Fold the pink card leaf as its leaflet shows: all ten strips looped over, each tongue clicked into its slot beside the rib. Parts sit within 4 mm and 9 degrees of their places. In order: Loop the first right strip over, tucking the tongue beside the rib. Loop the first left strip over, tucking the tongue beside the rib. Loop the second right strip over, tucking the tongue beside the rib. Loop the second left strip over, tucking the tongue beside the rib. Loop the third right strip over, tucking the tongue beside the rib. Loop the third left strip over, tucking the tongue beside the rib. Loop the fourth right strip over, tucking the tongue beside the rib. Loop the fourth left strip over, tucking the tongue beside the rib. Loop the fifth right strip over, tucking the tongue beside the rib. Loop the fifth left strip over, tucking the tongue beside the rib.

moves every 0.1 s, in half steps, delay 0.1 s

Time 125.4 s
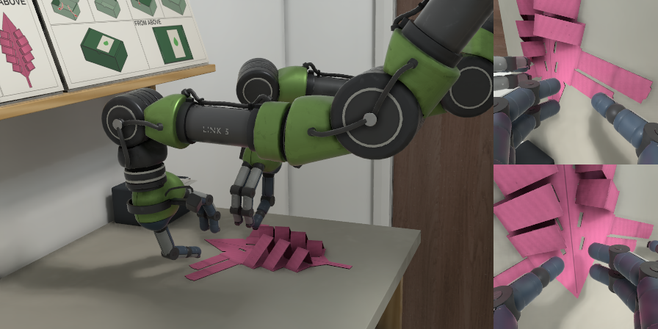C514 R492588512475588459453452426021t500481646i512520647m488519647e585531518 L473587485549573548451569446031t500525645i512476647m488477646e535529437

R462530481460508508500t500501500i500497500m500497500 L481514451502520508500t500502500
R487538500458508509500t500508497i500493498m500494498 L493516472501514506500
R506540513461508512500t500497501i500500501m500500501 L498514486
R514530515473506509500 L503510496
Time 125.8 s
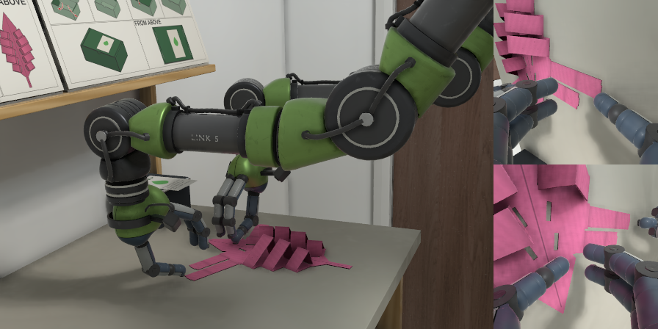C514 R487594510468574441453434442011t500486644i512514646m488515646e582529522 L470590479551574544444567452035t500526645i512475647m488475647e534528435

R511516510i500502501
Rt500492503
Rt500490504
Rt500488505
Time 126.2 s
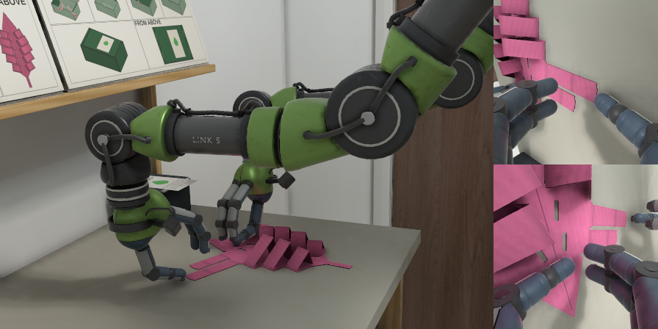C514 R488595511466569437454429447008t500491642i512516647m488516647e584530524 L471591478551574544443567452035t500527645i512475647m488475647e534528435

Rt500486505
R504508500t500484505 L506506508
Rt500482505 L511512513
R505508497t500481505 L513510514
Rt500480505 L512504512
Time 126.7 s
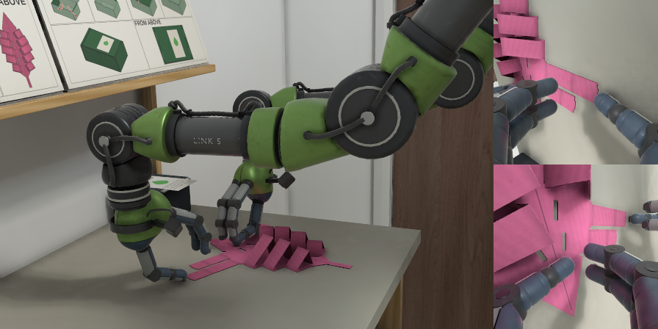C514 R488595511466569437454429447009t500490643i512516647m488516647e584530524 L471591479551574544443567452035t500527645i512475647m488475647e534528435

R507510497t500479505 L510498506
R507512497t500479505 L506494504
Rt500478505 L505480502
Rt500478505 L504466505
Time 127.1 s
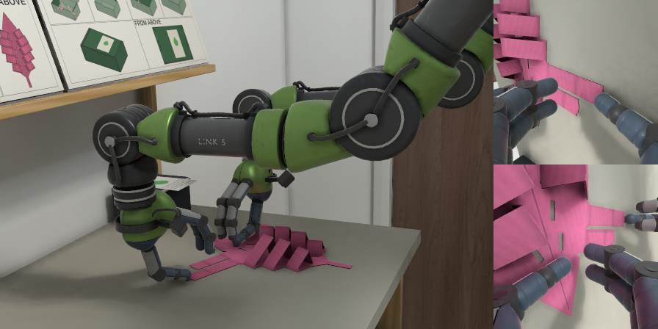C514 R488594510465569437454429447012t500487644i512516647m488516647e584530524 L473592481550574544443567452035t500527645i512475647m488475647e535529435

Rt500477505 L504464505
Rt500476505 L504474505t500498500
Rt500476505 L507488505
Rt500475505 L511498508
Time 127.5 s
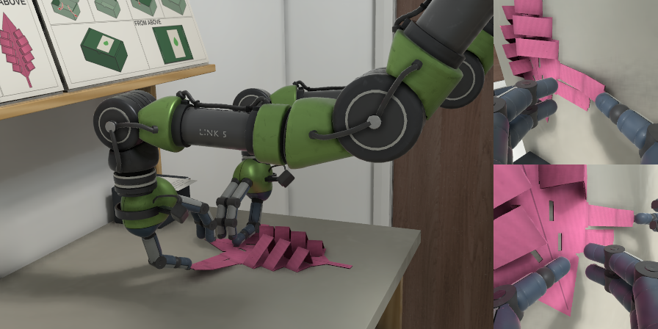C514 R488594510465570437454429447013t500486644i512516647m488516647e584530524 L473586481550575544443567452036t500528645i512475647m488475647e536529435

Rt500475505 L511498510t500498500
Rt500474505 L508494507
Rt500474505 L496492495
Rt500473505 L484498485
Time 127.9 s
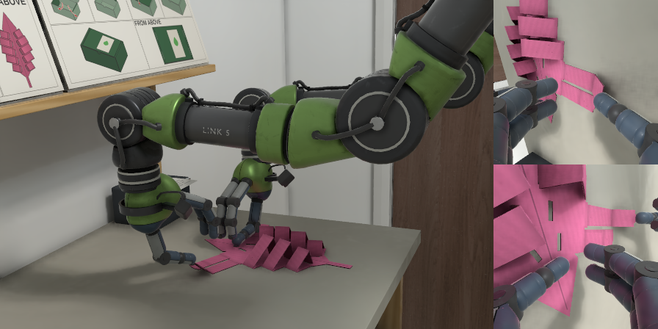C514 R488594510465569437454429447014t500485644i512516647m488516647e583530524 L474586482550574544443567452034t500526645i512475647m488475647e537530436

Rt500473505 L481518483
Rt500472505 L485538487t500501500
L493536495
Rt500472505 L497520499
